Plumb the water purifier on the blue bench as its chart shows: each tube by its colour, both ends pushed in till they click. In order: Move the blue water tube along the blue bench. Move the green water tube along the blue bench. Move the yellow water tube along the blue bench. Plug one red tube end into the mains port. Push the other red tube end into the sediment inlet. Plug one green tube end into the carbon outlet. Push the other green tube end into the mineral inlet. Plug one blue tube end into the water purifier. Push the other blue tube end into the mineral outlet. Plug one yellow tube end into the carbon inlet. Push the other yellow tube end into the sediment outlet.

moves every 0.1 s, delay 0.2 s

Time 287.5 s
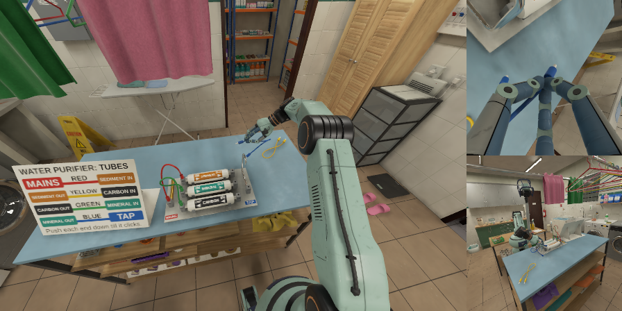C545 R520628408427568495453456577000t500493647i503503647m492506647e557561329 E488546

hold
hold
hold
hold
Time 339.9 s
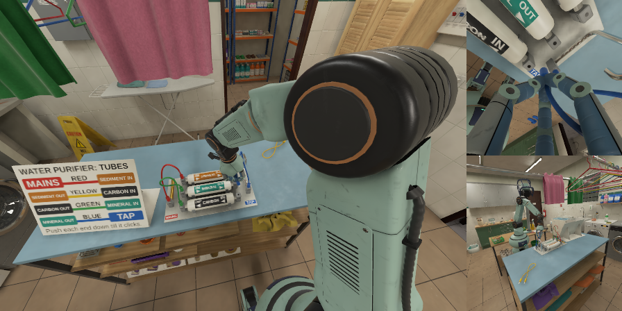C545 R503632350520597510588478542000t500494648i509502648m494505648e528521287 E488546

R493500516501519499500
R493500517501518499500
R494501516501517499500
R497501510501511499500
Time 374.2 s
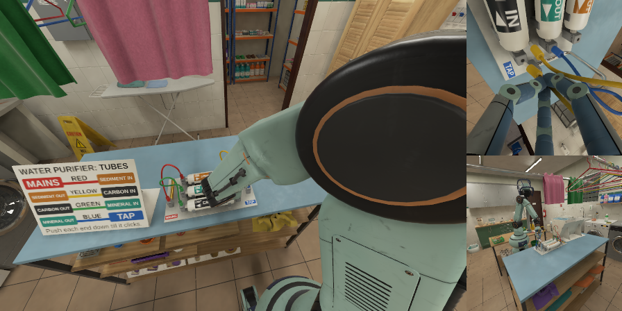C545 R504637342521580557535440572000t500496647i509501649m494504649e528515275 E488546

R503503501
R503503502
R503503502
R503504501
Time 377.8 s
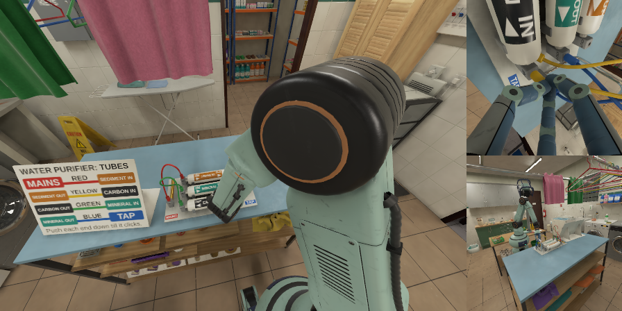C545 R506647342517575564538435566000t500502644i508505650m497511649e521520282 E488546

Rt500501499i486491492m509486493
Rt500502499i485491491
Rt500503499i484490491m511485492
R501509501i482489490m512484491
Rt500504498i481489489m513483490
Ri481488488
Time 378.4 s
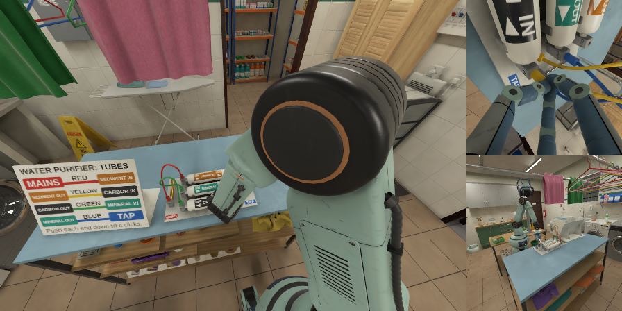C545 R506647342517575564538435566001t500502644i509506650m497512649e521520282 E488546

Rt500501500i485491492m509485493
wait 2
Ri485490491
R501506502t500501499i484489491m510484492
R501502502t500502498i483488489m511483491
R500498502i483489491m511484492
R499495501t500501499i485491492m509486493
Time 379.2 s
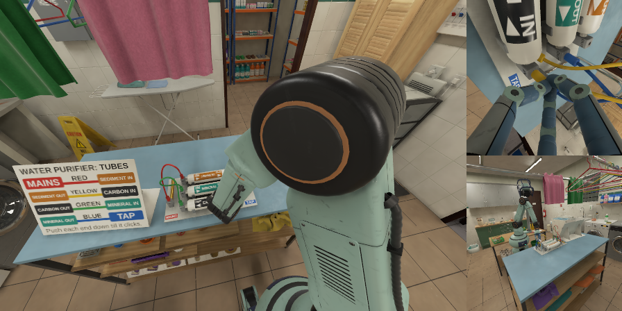C545 R506646342517575564538435566001t500502644i509506650m497512649e522520281 E488546

R499494501
hold
Rt500504498
hold
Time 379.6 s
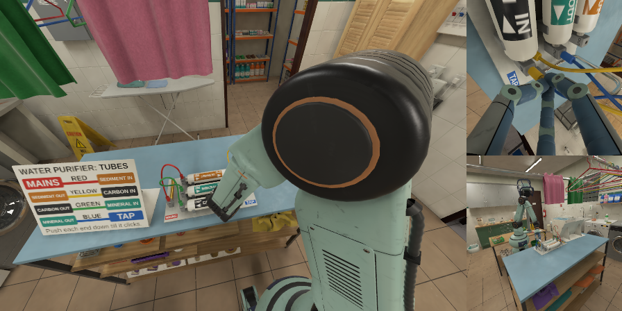C545 R506644342517576563538436567000t500498646i509502650m495508649e524518279 E488546

R500500501
hold
hold
hold
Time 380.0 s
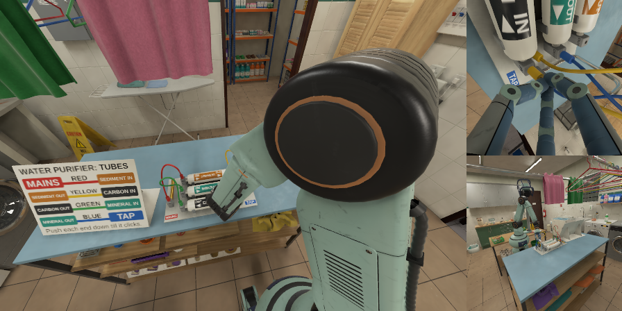C545 R506644342517576562538436567000t500498646i509502650m495508649e524518279 E488546

hold
hold
hold
hold
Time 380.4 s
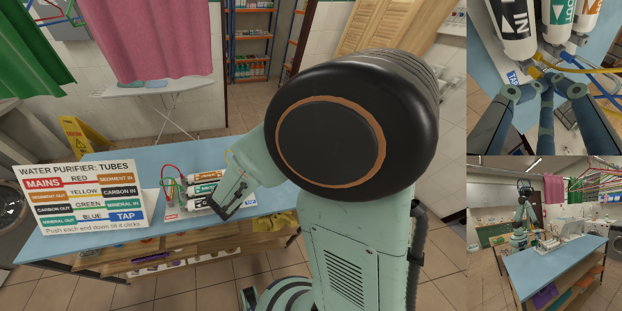C545 R506644342518576562538436567000t500498646i510502650m495508649e524518279 E488546

hold
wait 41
R500499501m511490493
R500498501t500502499i487497493m508492494
R500498501t500493500i496502495m499497496
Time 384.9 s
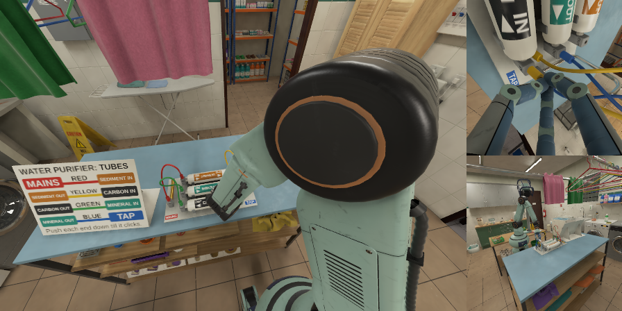C545 R506644342518576562538436567000t500498646i510502650m495508649e524518279 E488546

R500498501t500485501i505507497m491501498
Rt500484501i507508497m489502498
R500499500i508509498m490504499
Ri505505499m494503500
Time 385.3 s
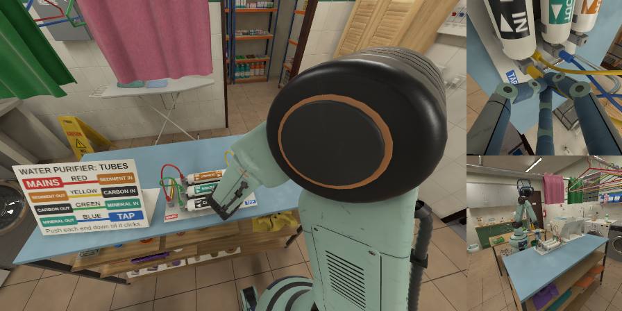C545 R506643342517576562538436567007t500489646i511504647m490506647e525518279 E488546

Ri502501500m498501500
hold
hold
hold
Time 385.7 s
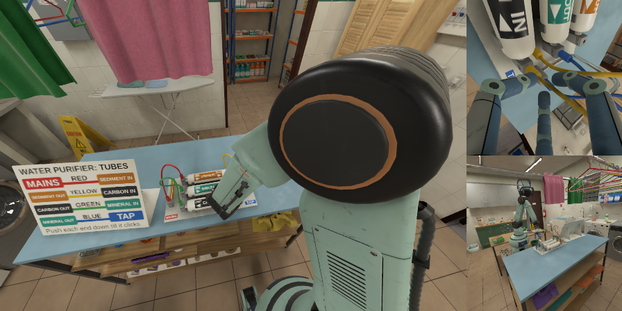C545 R506643342518576562538436567023t500481646i517510646m483510646e525518279 E488546

hold
hold
hold
hold
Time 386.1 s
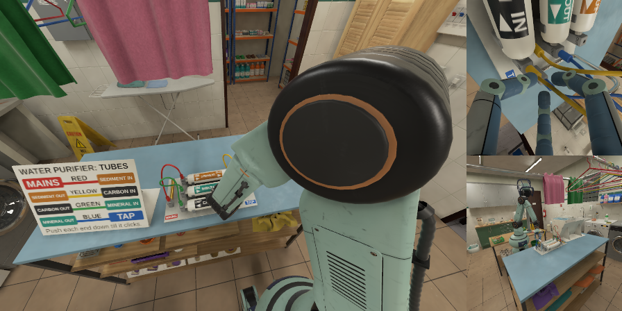C545 R506643342518576562538436567022t500481646i517510646m483510646e525518279 E488546

hold
hold
hold
hold
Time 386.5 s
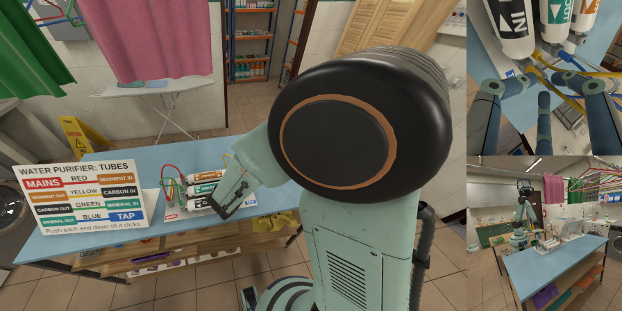C545 R506643342518576562538436567022t500481646i517510646m483510646e525518279 E488546

hold
hold
hold
hold
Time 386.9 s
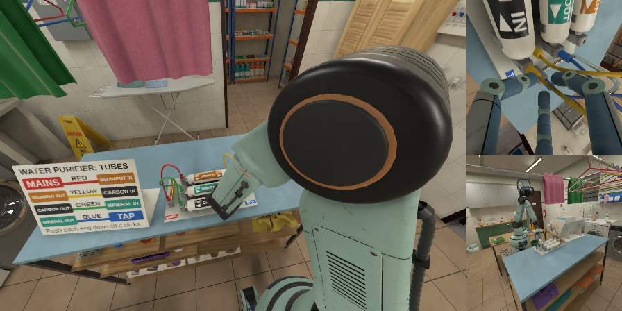C545 R506643342518576562538436567022t500481646i517510646m483510646e525518279 E488546

hold
hold
hold
hold
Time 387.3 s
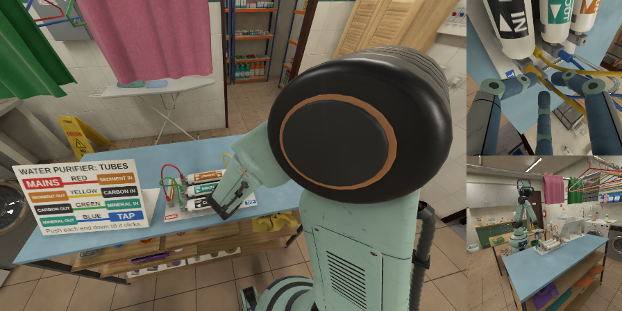C545 R506643342518576562538436567022t500481646i517510646m483510646e525518279 E488546

hold
hold
hold
hold
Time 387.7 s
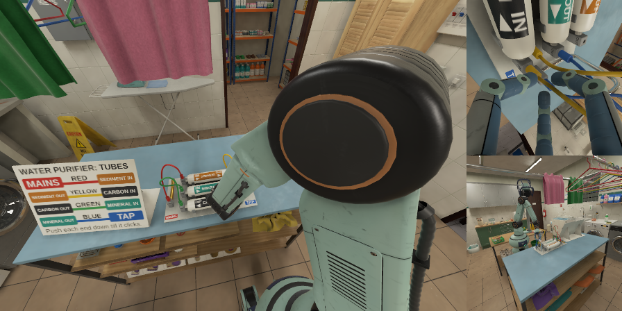C545 R506643342518576562538436567022t500481646i517510646m483510646e525518279 E488546

R501501501493500502500t500505500i497498500m504498500
R502501502486499505500
R502500503485498507500t500505500i496498500
R501501503487498506500t500505500i496498500m504498500
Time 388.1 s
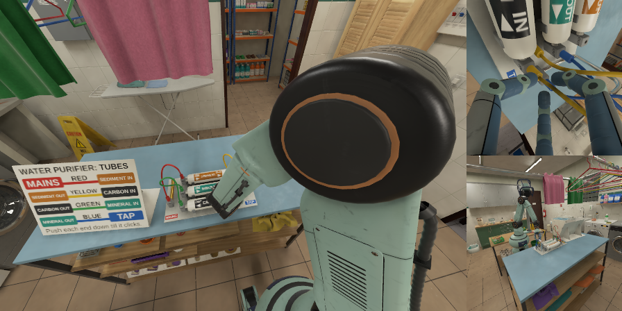C545 R506643342516581557539442572019t500483647i516509646m485509646e528516278 E488546

R500500503493499504500t500505500i496498500m504498500
Rt500505500i496498500m504498500
Rt500505500i496498500m504498500
Rt500505500i496498500m504498500
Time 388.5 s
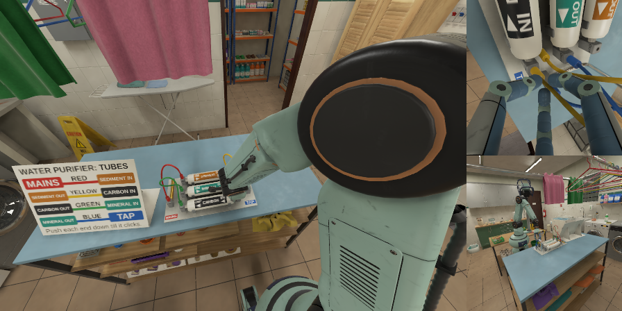C546 R506644343508589544541456580008t500490647i512507646m489507646e531516278 E488546

Rt500505500i495497500m504497500
R500501499t500506499m505497499
Rt500507499i499499499m506496499
R500501500499500500500t500505497i494496497m506496497
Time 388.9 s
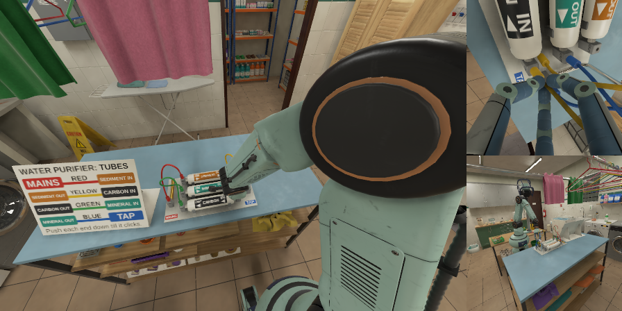C545 R506644343508589544541456580004t500493648i510506648m491506648e532515278 E488546

Rt500509495i489493494m510493494
Rt500511494i485491492m513491492
hold
hold
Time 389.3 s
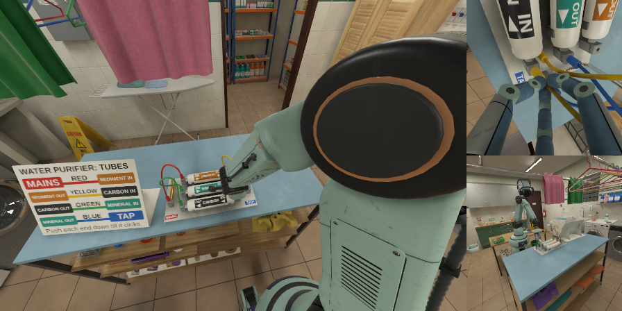C545 R506644342508590544541457580003t500494648i510506648m491506648e532515278 E488546

hold
hold
hold
hold
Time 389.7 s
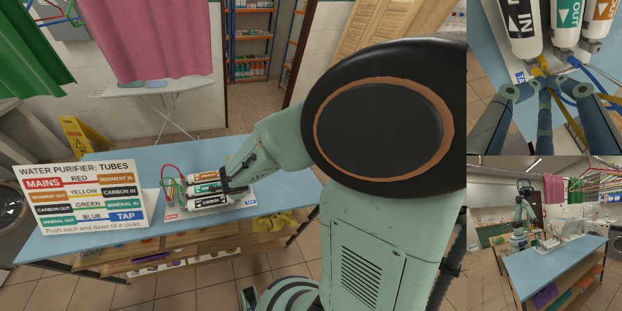C545 R506644342508590544541457580002t500494648i509506648m492506648e532515278 E488546

hold
hold
hold
hold
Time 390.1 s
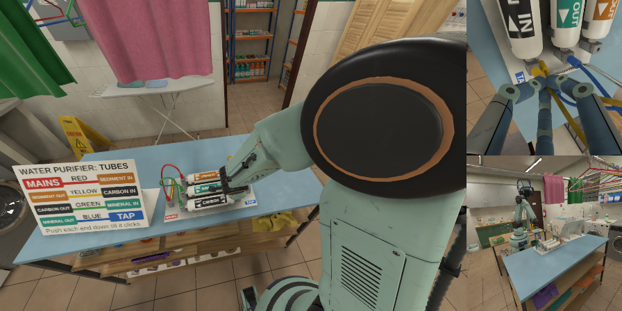C545 R506644342508590544541457580002t500494648i509506648m492506648e532515278 E488546

hold
hold
R500497500
R500493500t500510495i488492494
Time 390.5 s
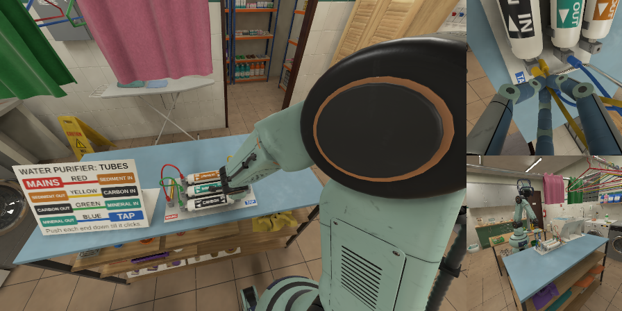C545 R506644342508590544541457580002t500494648i509506648m492506648e532515278 E488546

R500494501i489493494m512492493
Rt500510495
hold
Ri489494494m511493494
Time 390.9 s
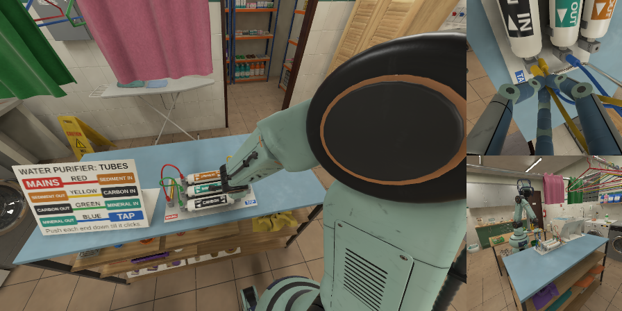C546 R507642342508590543541457581002t500493648i509505648m491505648e532515277 E488546

hold
hold
hold
hold
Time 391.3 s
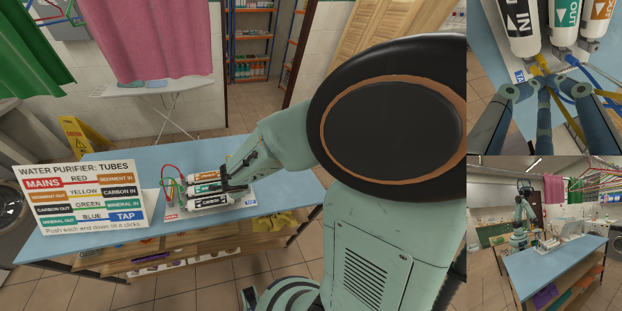C546 R507642342508590543541457581002t500493649i509504648m491505649e533515277 E488546

hold
R500498499t500508495i491496494m509495494
R500499499t500498498i499500497m501500497
Rt500489498i506505498m493505498
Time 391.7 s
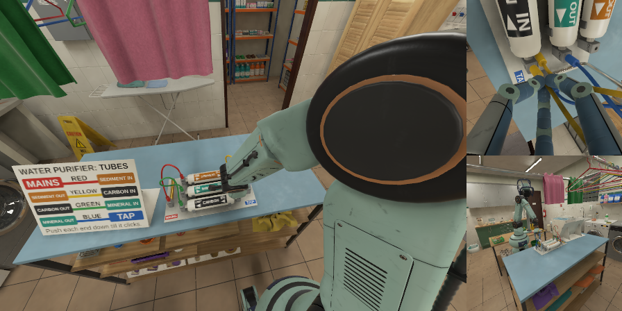C546 R507642342508590543541457581002t500493649i509504648m491505649e532515277 E488546

R500499499t500487499i508507499m491506499
R499499497t500488499i509507499m491507499
R498499495t500494500i506504500m494503500
R495497489t500498500i502501500m498501500
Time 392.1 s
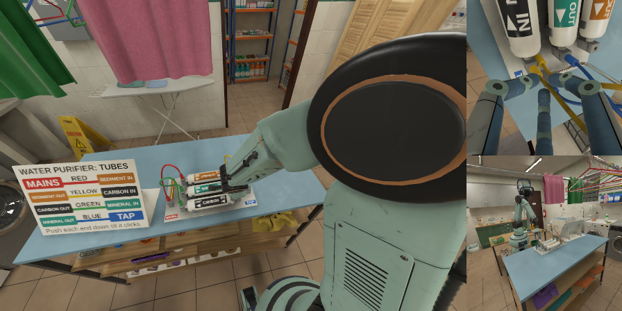C545 R506642342508590544541457580022t500480647i516509646m484509647e532515277 E488546

R492495483500501500500
R489496485500505498500
R487498490500511497500
R485499496501515496500
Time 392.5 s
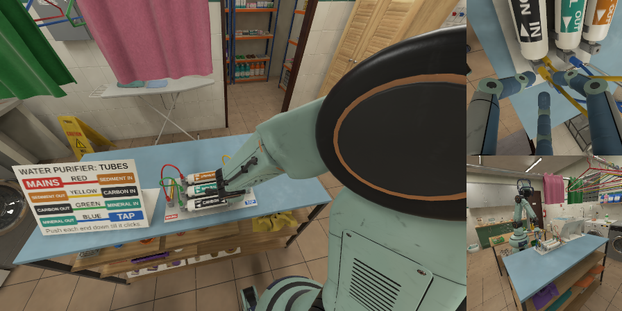C545 R503640336511589544543456579027t500478647i518511646m482510647e532514274 E488546

R484499499501516495500
R485500501501517495500
R486501504502517495500
R486501507502517495500
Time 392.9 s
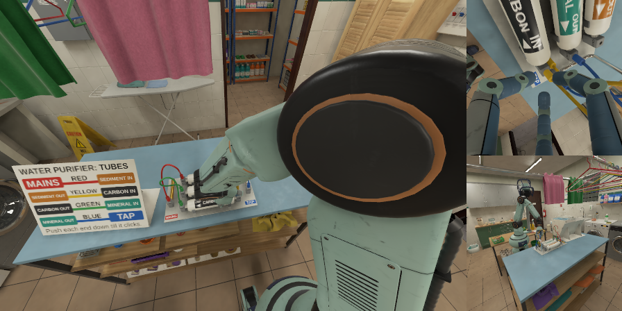C545 R497640335527588540558452566026t500478647i518511646m482510647e523517277 E488546

R486501509501517495500
R488501511501517495500
R490502512501517495500
R493504513502517495500
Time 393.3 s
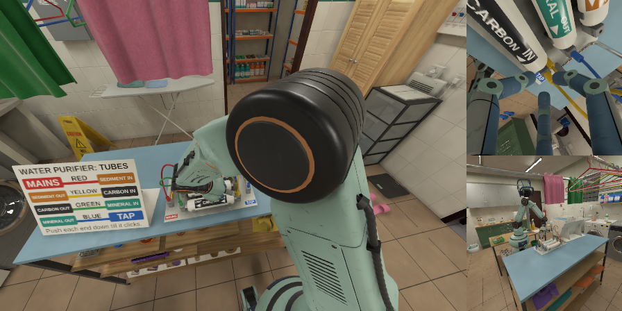C545 R492640338542584533569447549026t500478647i518511646m482510647e513524283 E488546

R497505514502516495500
R501506515502516495500
R503506513501516495500
R502504508501510497500
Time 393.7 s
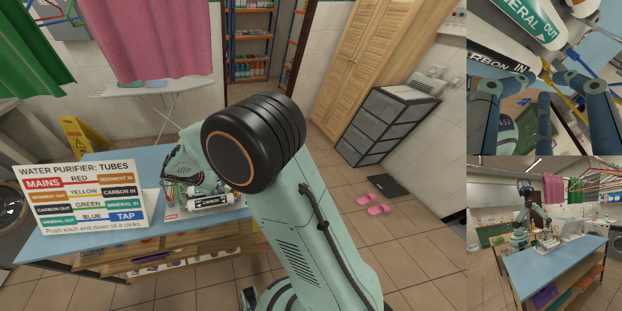C545 R490642344556580522575440529026t500478647i518511646m482510647e506533290 E488546

hold
hold
hold
hold
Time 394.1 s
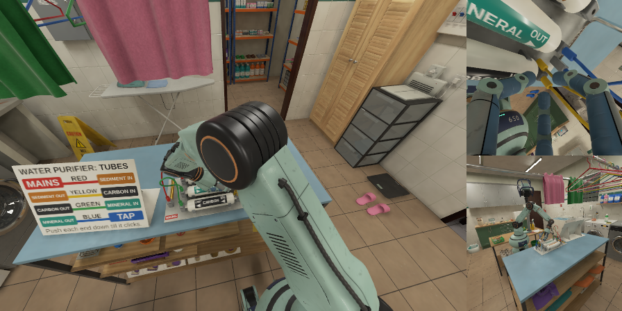C545 R491643346559579517576438522026t500478647i518511646m482510647e504537293 E488546

hold
hold
hold
hold
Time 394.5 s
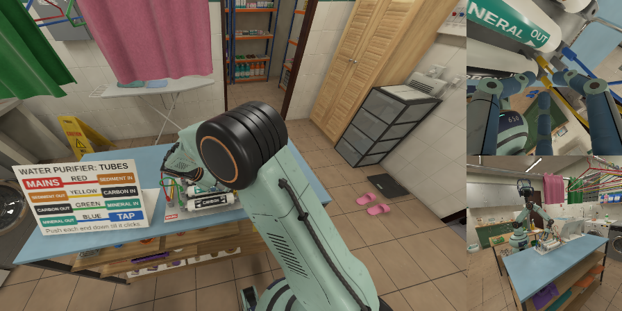C545 R491643346559579517576438522026t500478647i518511646m482510647e504537293 E488546

hold
hold
R504505504495505497500t500501500i499500500m501499500
R509510507490511493500t500505498i495497498m505497498
R510513508488513492500t500503500i498499500m502499500
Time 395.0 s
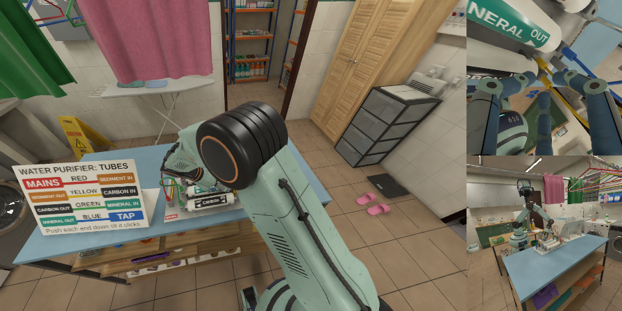C545 R491643346560578516575438522026t500478647i518511646m482510647e503539295 E488546

R511512507489511493500t500503499i497498499m504498499
R512509505493507495500t500498501i502501501m499501501
R511506503497503498500t500502499i497498499m504498499
R510504502t500499501i502501501m499501501
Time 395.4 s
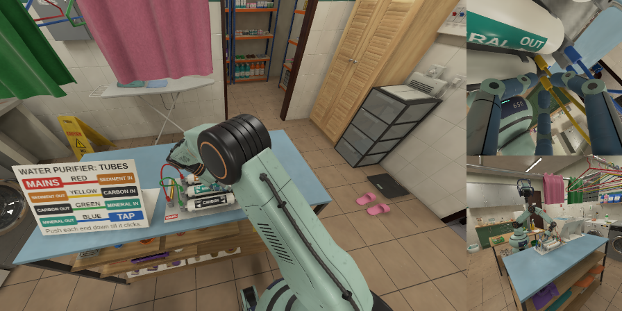C546 R496648348568572492572434520019t500482646i515509646m485508646e501550304 E488546

R510503502t500503499i497498499m503498499
R509501503t500499501i501501501m498501501
R506500503
R503500501
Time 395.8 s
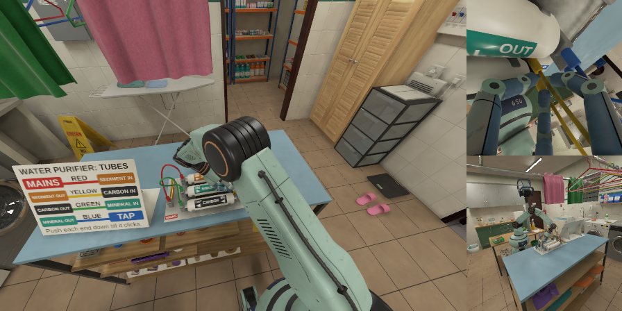C545 R500649349569572490572434520017t500483646i515509646m486508646e503550306 E488546

R501500500
hold
Ri501501501
hold
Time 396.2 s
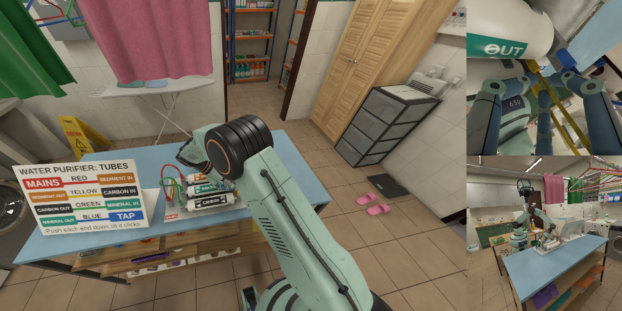C545 R502649350569572491572433520020t500482647i515509646m485509646e503550306 E488546

hold
R502499501502502499500t500501500i499500500m501500500
R503499501505504498500t500505498i495497498m505497498
R504499501506504497500t500501500i499501500m501500500
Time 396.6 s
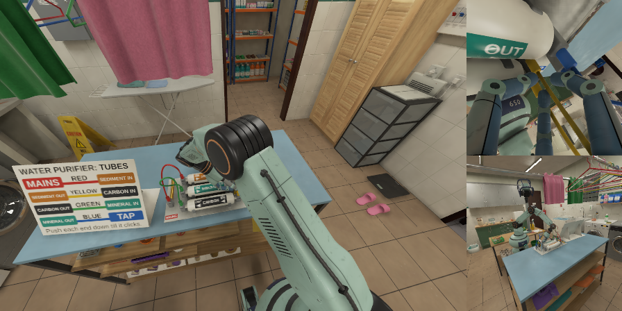C545 R502649350569572491572433519020t500482647i516509647m485508646e503550306 E488546

R504499500505504497500t500503498i495499498m504498498
R503499500503503498500t500500501i501503501m499501501
Rm498501501
Rt500499501
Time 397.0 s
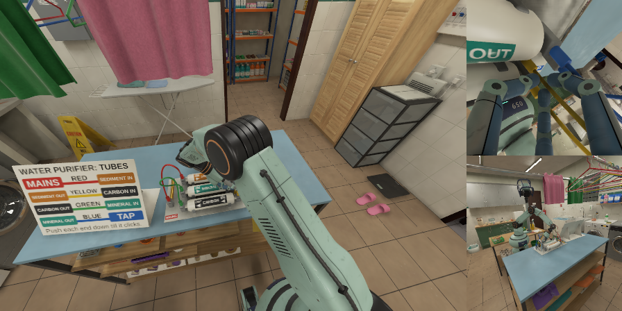C545 R503649350571570492570429510012t500485646i512505645m488507645e503550306 E488546

Ri502504502m498502501
Ri502505502m498502501
Ri502505502
Ri502505501
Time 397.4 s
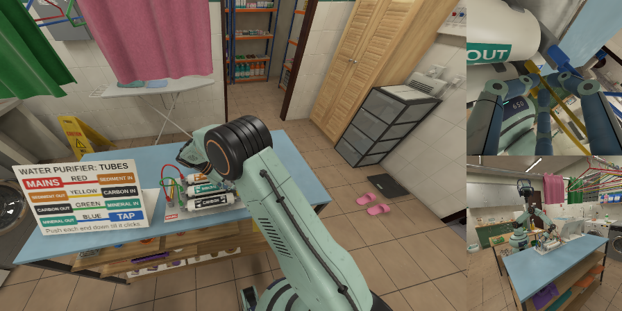C545 R503649350572569492570429509015t500484647i513506646m486507646e503550306 E488546

R501500500500501501500m499502501
R500499500499505501500i501505501
R500499501498510500500i501505501
R501499502497513499500
